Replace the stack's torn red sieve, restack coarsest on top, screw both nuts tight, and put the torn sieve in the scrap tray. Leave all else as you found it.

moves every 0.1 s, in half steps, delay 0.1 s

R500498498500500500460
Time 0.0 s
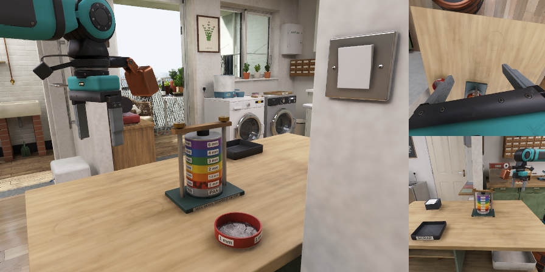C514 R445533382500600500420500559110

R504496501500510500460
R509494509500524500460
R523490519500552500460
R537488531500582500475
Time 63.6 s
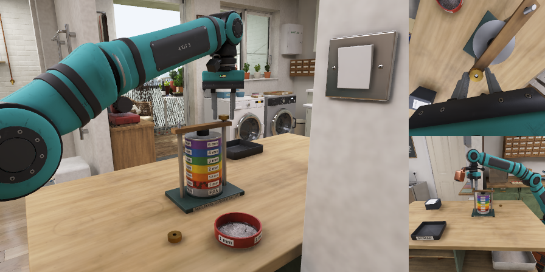C514 R513532432499600500406499535036

R498496498500644498500
R498498498500642500500
R498498498500642500500
R498498498498642500500
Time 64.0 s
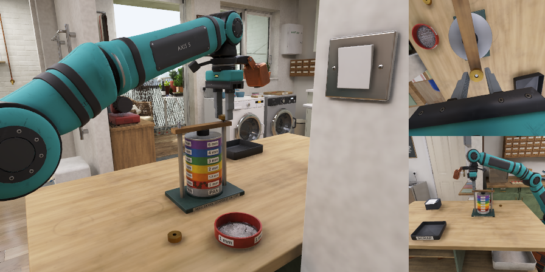C514 R513532432500600501462499593036

R498498498498642500500
R498498498498642500500
R498496498500634500500
R498496498500596500500
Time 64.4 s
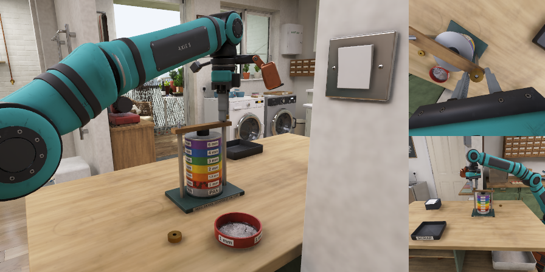C514 R513532432500600500542500591036

R498498498500546500480
R498498498500474500500
R500498498500414500500
R500498498500376500500
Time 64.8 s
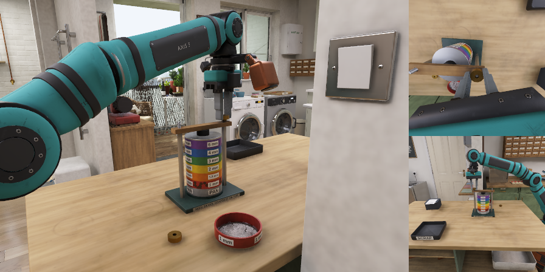C514 R512532432500600500560500580027

R500498498500362500500
R500496498500358500500
R500496498502356500500
R500496500502356500500
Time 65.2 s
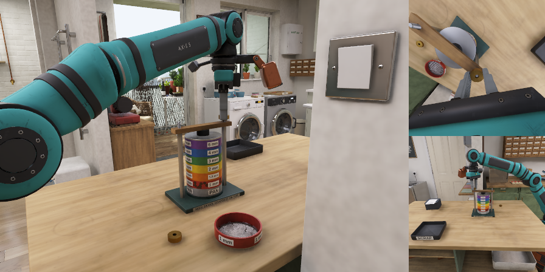C514 R512532432499600500486500599027

R498496500502356500500
R498496500502356500500
R498496500502358500500
R498496500502358500500
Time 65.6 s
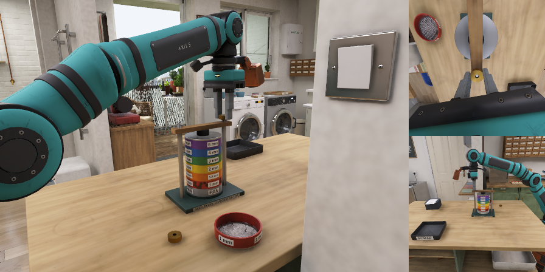C514 R513532432500600499418500557027

R498496500502358500500
R498494500502356502500
R498494500502356502500
R498494500502356502500
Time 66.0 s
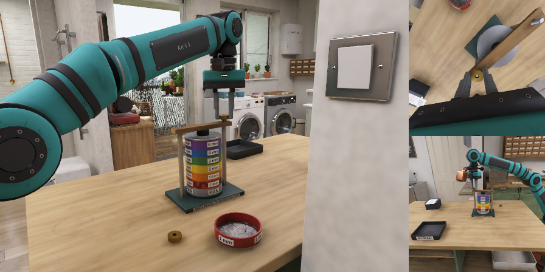C514 R513532432500600499402500479027

R498494500502356502500
R496496501500358500500
R496496501500358500500
R496496501500358500500
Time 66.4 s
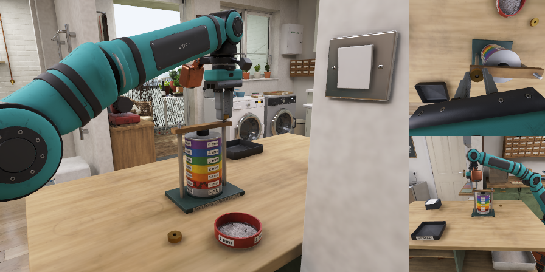C514 R513532432500600500449500414027

R496494499500356502500
R496494499500364502500
R496494499500402500500
hold
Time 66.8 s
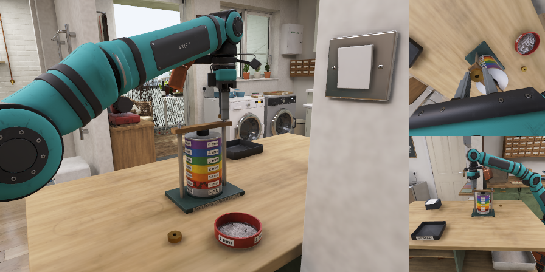C514 R513531432500600500526500404027

hold
R496496499
hold
hold
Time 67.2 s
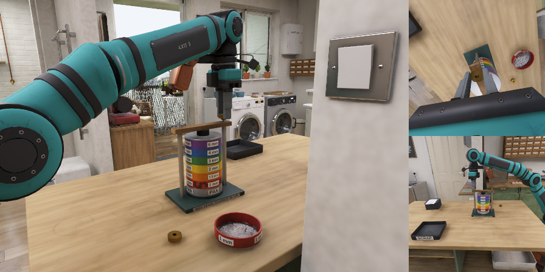C514 R513531432500600500540500408027

R496484499500506500500
R496474499500514500500
R496462499500522500500
R492460503500528502500
R482476513500534500500
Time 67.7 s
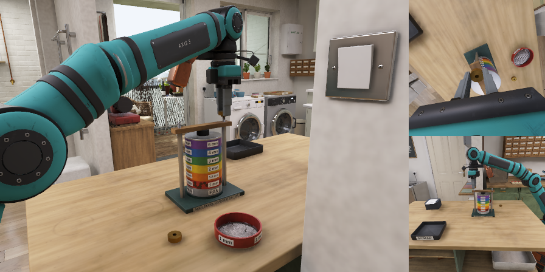C514 R512527432500600500533500405027

R470500527500540500500
R448524546500552500500
R429540565500566500500
R413554581500578500500
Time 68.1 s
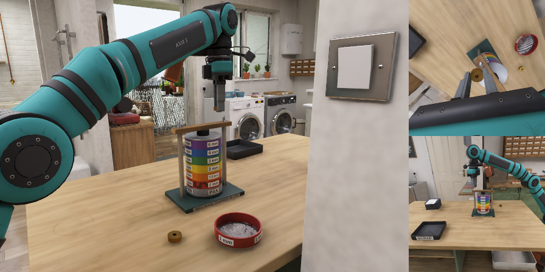C514 R507528437500600500508500400027

R402560591502588500500
R398562594502594500500
R397562596502594500500
R402562591502592500500
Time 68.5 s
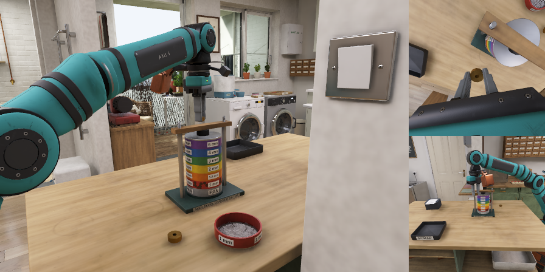C514 R492538452500600499459499409027

R407564584502588500500
R413572569502584500500
R417584556502582500500
R422594546502582502500
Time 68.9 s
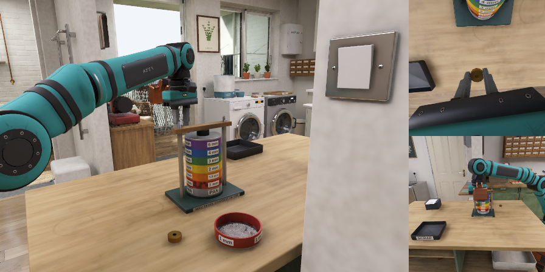C514 R477550466500600499420500441027

R429598539502580500500
R443596528502574500500
R464596517500568500500
R483598507500562500500
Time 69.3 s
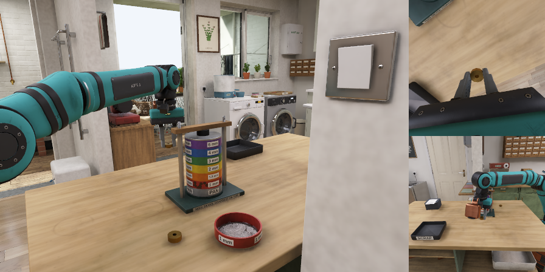C514 R465567473500600500402500482027

R494596501500556500500
R498578498502538500500
R500554498502520500500
R500526498
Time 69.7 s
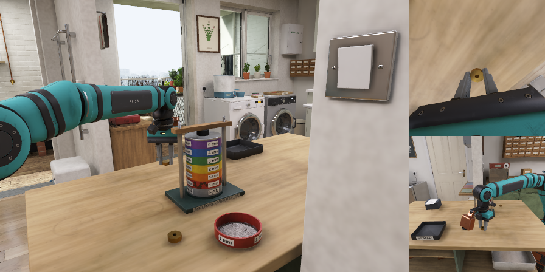C514 R464582474500600500401500511027

R502510498500502500500
hold
hold
R499498496500500500517
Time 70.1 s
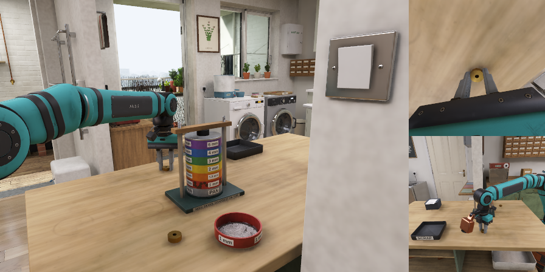C514 R464584474500600500401500513027

hold
hold
hold
R502494498
